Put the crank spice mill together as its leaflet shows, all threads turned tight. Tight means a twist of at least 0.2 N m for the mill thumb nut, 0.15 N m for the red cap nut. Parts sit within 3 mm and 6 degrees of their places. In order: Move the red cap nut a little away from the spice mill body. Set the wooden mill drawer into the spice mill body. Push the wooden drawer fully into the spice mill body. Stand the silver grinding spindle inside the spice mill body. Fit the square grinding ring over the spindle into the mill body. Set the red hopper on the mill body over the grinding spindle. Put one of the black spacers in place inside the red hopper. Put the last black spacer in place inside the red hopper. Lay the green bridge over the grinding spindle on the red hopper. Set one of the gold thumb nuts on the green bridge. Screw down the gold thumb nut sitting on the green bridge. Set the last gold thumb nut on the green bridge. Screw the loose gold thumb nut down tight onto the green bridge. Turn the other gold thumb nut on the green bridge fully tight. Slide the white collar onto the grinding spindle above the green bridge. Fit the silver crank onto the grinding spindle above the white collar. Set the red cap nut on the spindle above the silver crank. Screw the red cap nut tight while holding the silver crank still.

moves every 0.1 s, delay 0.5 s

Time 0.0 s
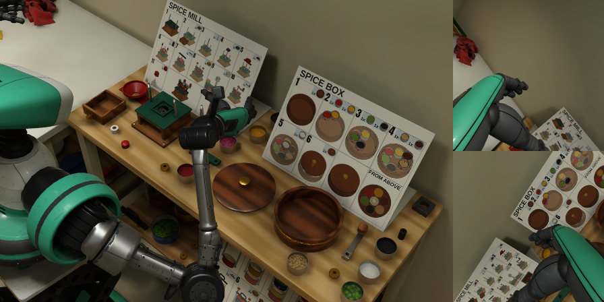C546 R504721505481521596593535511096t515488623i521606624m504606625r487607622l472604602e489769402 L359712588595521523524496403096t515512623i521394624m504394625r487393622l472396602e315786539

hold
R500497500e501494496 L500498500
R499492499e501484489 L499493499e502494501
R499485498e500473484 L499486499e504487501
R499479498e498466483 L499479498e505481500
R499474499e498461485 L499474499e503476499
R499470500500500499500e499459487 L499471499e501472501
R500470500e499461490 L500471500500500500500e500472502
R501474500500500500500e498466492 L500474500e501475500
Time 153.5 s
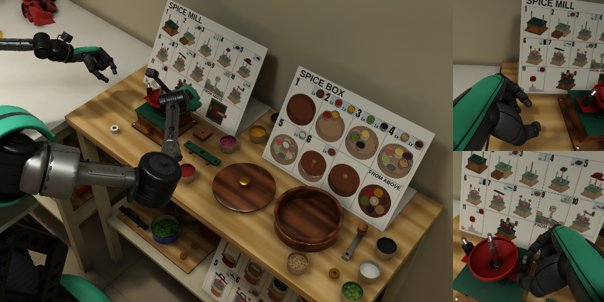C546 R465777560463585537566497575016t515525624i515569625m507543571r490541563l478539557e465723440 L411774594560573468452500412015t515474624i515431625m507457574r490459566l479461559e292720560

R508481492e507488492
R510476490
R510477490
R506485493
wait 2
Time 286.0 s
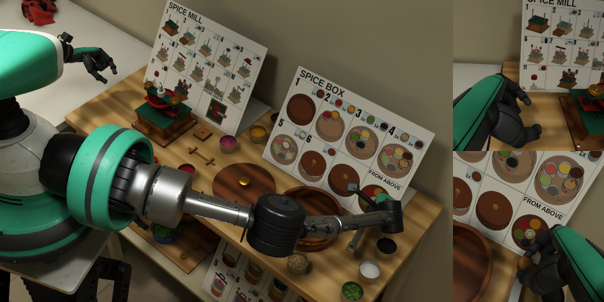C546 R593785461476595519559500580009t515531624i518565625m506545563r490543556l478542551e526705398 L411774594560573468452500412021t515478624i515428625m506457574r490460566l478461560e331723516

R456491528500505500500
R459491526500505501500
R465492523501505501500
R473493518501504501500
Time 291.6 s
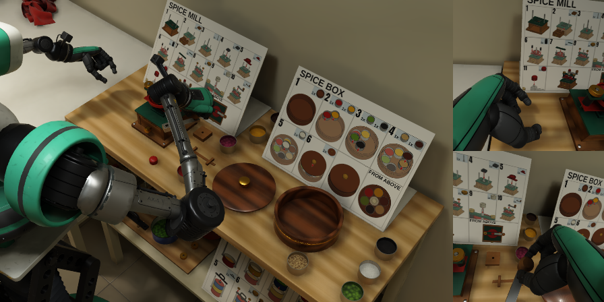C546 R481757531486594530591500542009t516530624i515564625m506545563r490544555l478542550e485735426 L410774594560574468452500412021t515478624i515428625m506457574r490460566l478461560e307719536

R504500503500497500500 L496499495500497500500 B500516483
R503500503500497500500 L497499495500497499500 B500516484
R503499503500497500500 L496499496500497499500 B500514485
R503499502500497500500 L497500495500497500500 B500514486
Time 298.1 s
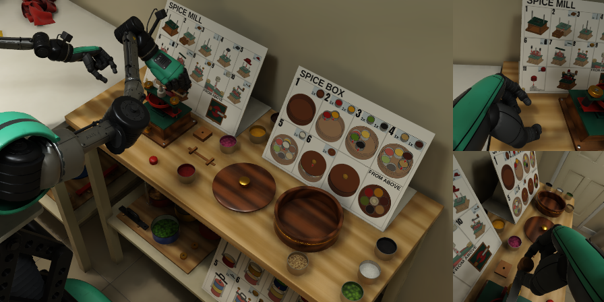C546 R471754557519595525578501438011t516529624i516565625m506545563r490544555l478542550e445715477 L410774594560573468452500412021t515478624i515428625m506457574r490460566l478461560e295715557

R500499500500499500500
R500500500
R500503500500499500500
R500506500
R500505500
hold
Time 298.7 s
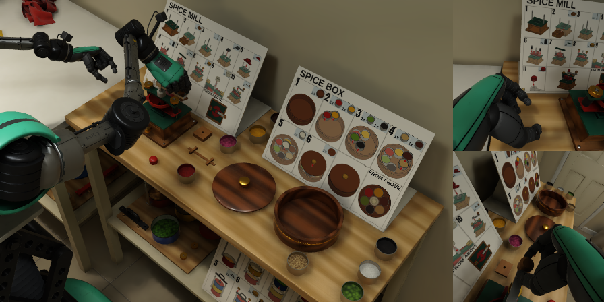C546 R471756557519595525578501438011t516529624i516565625m506545563r490544555l478542550e445716476 L410774594560573468452500412021t515478624i515428625m506457574r490460566l478461560e295715557

hold
hold
R500501500
R500503500
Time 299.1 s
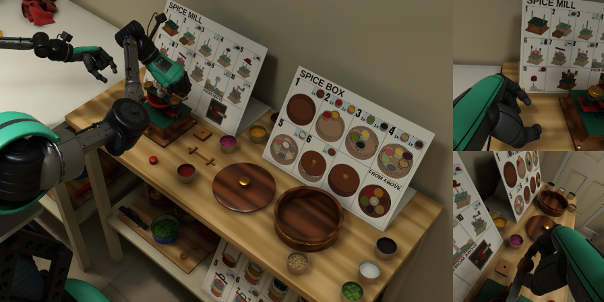C546 R471758557518595525579501439011t516529624i516565625m506545563r490544555l478542550e445717476 L410774594560573468452500412021t515478624i515428625m506457574r490460566l478461560e295715557

R500505500
R500505499
R500505499
R500504499
R500503500
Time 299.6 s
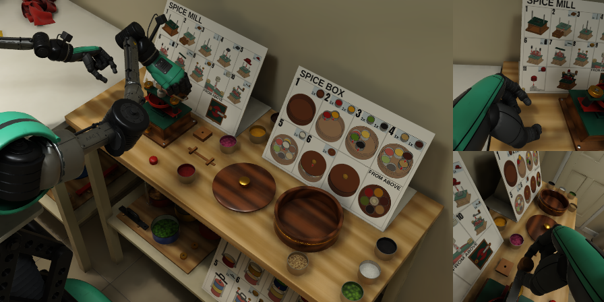C546 R471758557518595525579501439011t516529624i516565625m506545563r490544555l478542550e445717476 L410774594560573468452500412021t515478624i515428625m506457574r490460566l478461560e295715557

hold
hold
hold
Rt501507498i501494498
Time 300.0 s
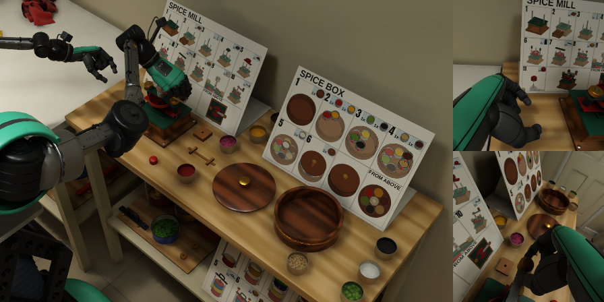C546 R471761557519595525579501439011t516529624i516565625m506545563r490544555l478542550e444718476 L410774594560573468452500412021t515478624i515428625m506457574r490460566l478461560e295715557

Rt500499500i500499500
Ri500501500
Rt500498500i500501500
Rt500498500i500502500
Rt500497500i500502500
Rt500493500i500507500m500499504r500498504l500498503
Rm500498507r500499503l500499503
Rm500498507r500498506l501498505
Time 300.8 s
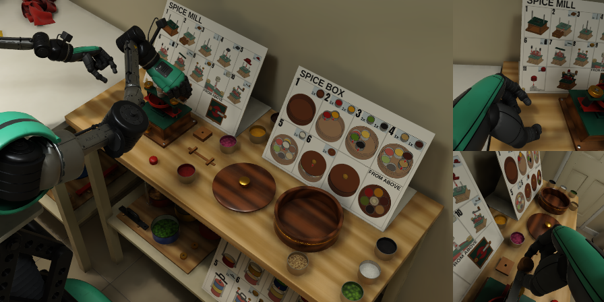C546 R471761557518595525579501439014t516527624i515567625m506545563r490544555l478542550e444718476 L410774594560573468452500412021t515478624i515428625m506457574r490460566l478461560e295715557

Rm500500506r500499503l501499503
Rm500500504l500500502
Rm500500503r500498504l501499503
hold
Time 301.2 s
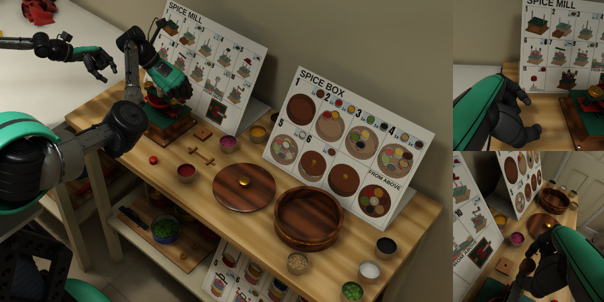C546 R471761557518595525579501439020t516523624i515571625m506545565r490542557l478541552e444718476 L410774594560573468452500412021t515478624i515428625m506457574r490460566l478461560e295715557

Rm500500501l501499503
Rr500500502
Rr500501501
Rr500501501 Lt500504501i500495501m500500504
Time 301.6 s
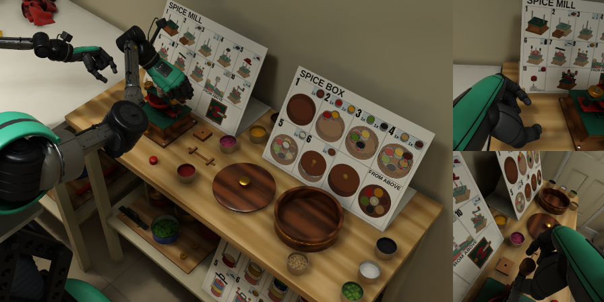C546 R471761557518595525579501439024t516520624i515574625m506544573r490541561l478540556e444718476 L410774594560573468452500412021t515478624i515428625m506457574r490460566l478461560e295715557

Lt500514502i501487502m499496521
Lt500525501i503478501m498475542
Lt500528498i506477499m499445544
Lt500520497i506480497m500448527
Li506489497m502463507
Lm502484500
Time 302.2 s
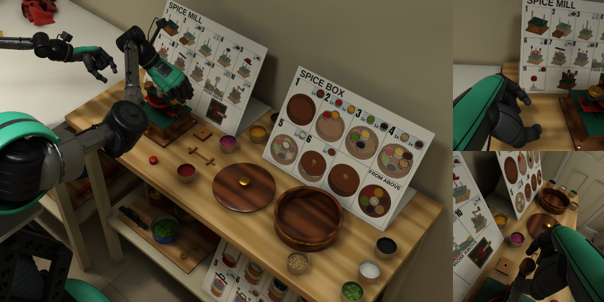C546 R471761557518595525579501439024t516520624i515574625m506543574r490540566l479539559e444718476 L410774594560573468452500412025t515481625i515424626m506457577r490460566l478461560e295715557

hold
R499498499
R498490497 Li500496499m500499500
R497482494500499500500 L500500497t500498501i500501500m500503500
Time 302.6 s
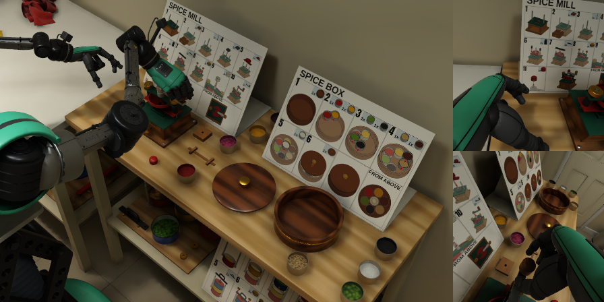C546 R471761557518595525579501439024t516520624i515574625m506543574r490540566l479539559e444718476 L410774594560573468452500412089t515509624i521399626m505410625r490460566l478461560e295715557

R498478490502495500500 L500501486501500503500t500492501i500507500m500509500
R500481486504490500500 L499503471502500506500t500488501i500512500m500512500
R504493483506485500500e531510466 L500505456504500508500t500487501i500511500m500512500
R508504483506482500500 L500506446505500510500i500511500m500512500
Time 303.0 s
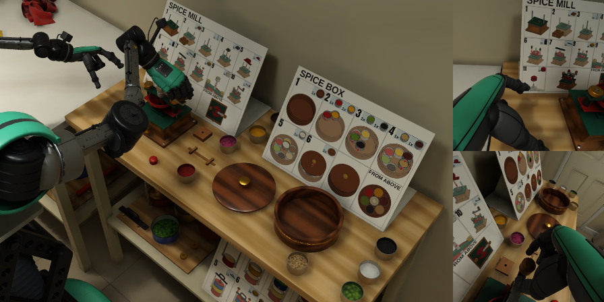C546 R471760557518595525579501439024t516520624i515574625m506543574r490540566l479539559e444718476 L410774594560573468452500412096t515512623i524398625m507394625r490460566l478461560e295715557

R510512484507481500500 L500506442506500511500i500512500m500512500
R510513485507481500500 L500506442506500511500t500497498i500511500m500512500
R510514485507481500500 L500507442506500511500t500492499i500505500m500506500
R509514486507481500500 L501508442506500511500t500490500i500504500m500505500
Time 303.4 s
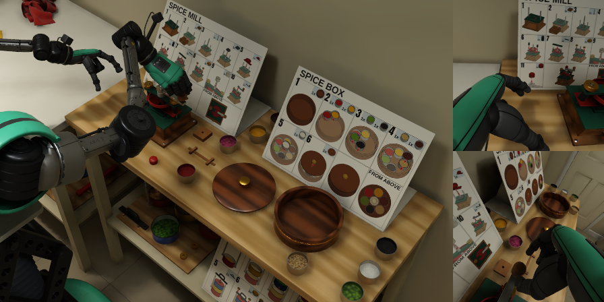C546 R470753553516594530584503446024t516520624i515574625m506543574r490540566l479539559e453720467 L410775587556577469452499412083t515504624i524407625m507404625r490460566l478461560e292716555

R509514486508481500500 L506509442506500512500t500499500i500501500m500501500e526524498
R510513485508481500500 L514510444506499513500t500497500i500505500m500504500r500500499l501500499e540529498
R511513485508481500500 L528511451506500514500t500499500i500501500m500502500r500500501l501500500
R511513486507480500500 L540513459507500514500t500495500r500500501
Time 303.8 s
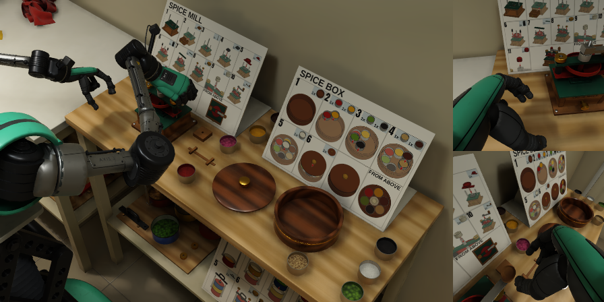C546 R473756548508591541594506467024t516520624i515574625m506543574r490540566l479539559e461724454 L409778568546585475453500412062t515496625i524419625m507418625r490460566l478461560e291720554

R510514486507480500500e508493458 L550514470507500514500t500495500i500499500
R511513486508481500500e507491461 L554513479506500513500t500497500i500502500m500502500r500499500
R511514486508481500500 L557511485506500512500t500493499i500504499m500504499r500499498l500499498
R510514486508481500500 L555512487506500511500t500499500i500499500m499500500r500500499l500499500e572500477
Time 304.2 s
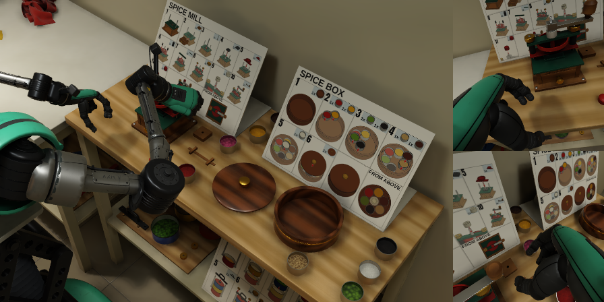C546 R476762542497587550600507494024t516520624i515574625m506543574r490540566l479539559e467727436 L410781546532593484454500411052t515489624i524423626m507422625r490460566l478461560e300729552

R510514486507480500500 L548509489505500509500i500498500m500498500r500500501l500500501
R510513487507481500500 L537507492504500507500r500500501l500501501
R509512489506484500500 L521505495
R507509491505488500500 L508502499501500501500
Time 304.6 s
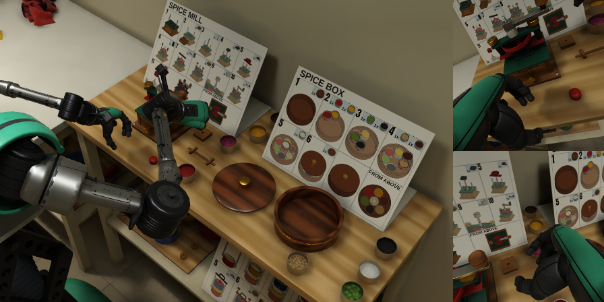C546 R480768536481581556597506524024t516520624i515574625m506543574r490540566l479539559e470724416 L430787533512599493454500411044t515484624i524425626m507424625r490460566l479461560e337741545

R504504495503493500500
hold
L499500500
hold
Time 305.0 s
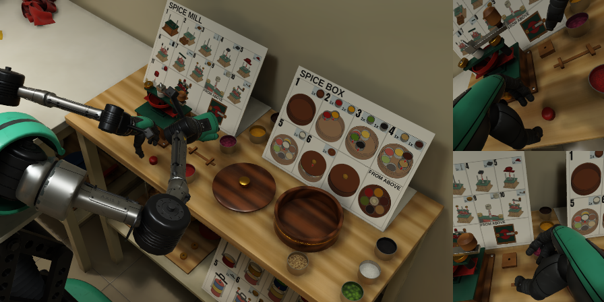C546 R482772532468576556588503547024t516520624i515574625m506543574r490540566l479539559e471721409 L446791529501600499455500411044t515483624i524424625m506424625r490460566l479461560e354740538

hold
L500508501
L500516501
L499520501
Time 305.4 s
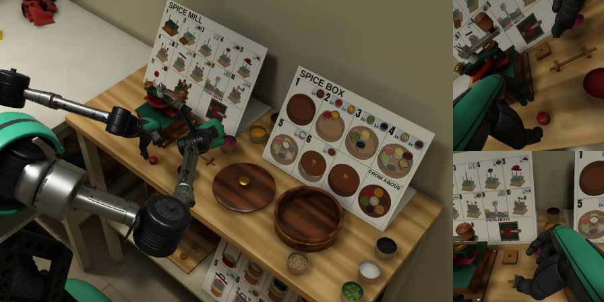C546 R484775529461573556582500557024t516520624i515574625m506543574r490540566l479539559e472718407 L448791529500600500455500411044t515483624i524424625m506423625r490460566l479461560e356739536

L500518500
L500517500
L500515500
L499509500
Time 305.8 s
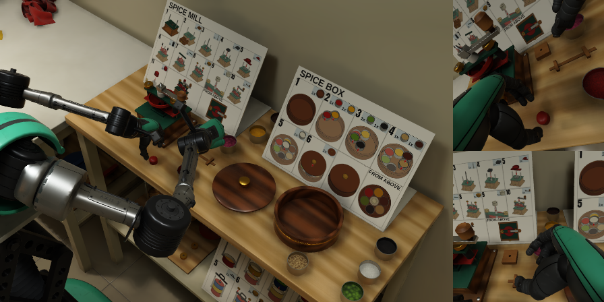C546 R484775529461573556582500557024t516520624i515574625m506543574r490540566l479539559e472718407 L448792529500600500455500411044t515483624i524424625m506423625r490460566l479461560e356740536

hold
hold
L500500500t500496500i500503500m500502500
Lt500491500i500508500m500508500
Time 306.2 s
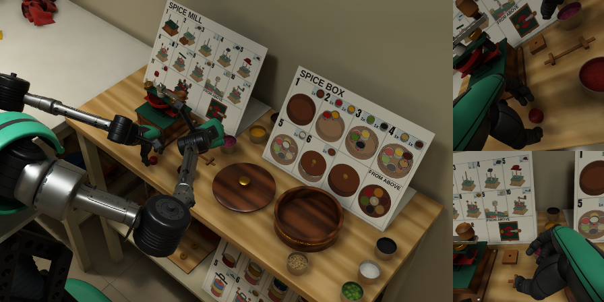C546 R484775529461573556582500557024t516520624i515574625m506543574r490540566l479539559e472718407 L448801529500600500455500411044t515483624i524424625m506423625r490460566l479461560e356742533

Lt500487500i500512500m500512500
Lt500488500i500512500m500512500
Lt500497500i500501500m500501500
Lt501493498i500503499m500503499r500500498l500499498
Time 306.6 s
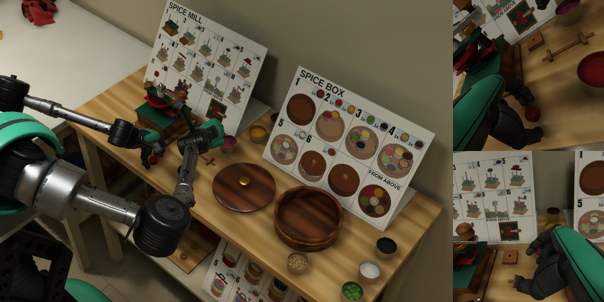C546 R484775529461573556582500557024t516520624i515574625m506543574r490540566l479539559e472718407 L448802529500600500455500411044t515483624i524424625m506423625r490460566l479461560e356742533

Lt501489497i499505498m500504498r500500497l501500497
Lt501489497m500506498r500500497l501499497
L500499500i499506499r500500497l501499497
L500494500r500500497
